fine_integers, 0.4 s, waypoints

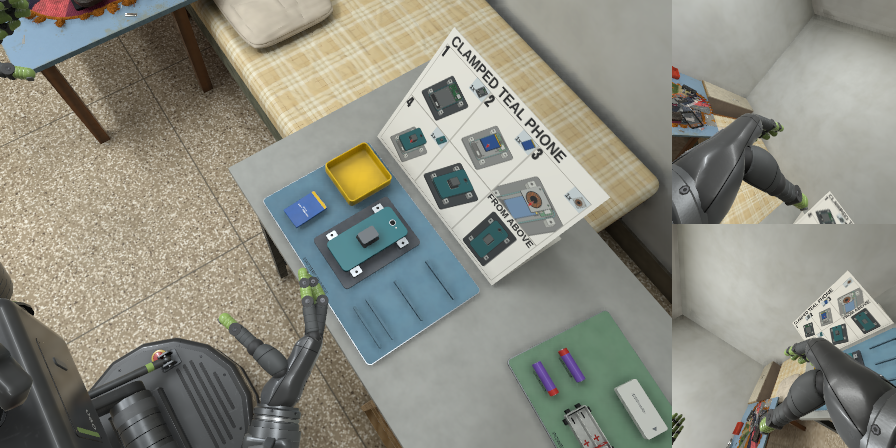R 424 -71 354, 4 100 1, 100 -4 -1, 96, tips 15 -12 123, 21 106 124, 4 106 125, -13 107 122, -28 104 102. L 323 387 475, 95 -28 -10, -30 -95 -13, 96, tips 15 12 123, 21 -106 124, 4 -106 125, -13 -107 122, -28 -104 102. Base. Camera 413 -247 1013, 21 30 -93, 84 -54 1
42396,-7140,35440,-12344,-11796,-12347,9600,1494,-1195,12309,2112,10566,12424,394,10620,12530,-1256,10670,12162,-2815,10437,10222,32334,38667,47476,22053,-4749,20349,9600,1500,1195,12310,2112,-10565,12424,399,-10619,12530,-1257,-10690,12154,-2816,-10436,10223,0,0,0

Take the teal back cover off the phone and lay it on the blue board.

43025,-7452,35127,-12351,-11760,-12322,9600,1493,-1193,12310,2112,10562,12425,393,10616,12531,-1256,10666,12164,-2815,10434,10224,33104,38332,47378,22113,-4756,20299,9600,1500,1194,12310,2112,-10562,12425,399,-10616,12531,-1257,-10692,12153,-2816,-10435,10224,0,0,0
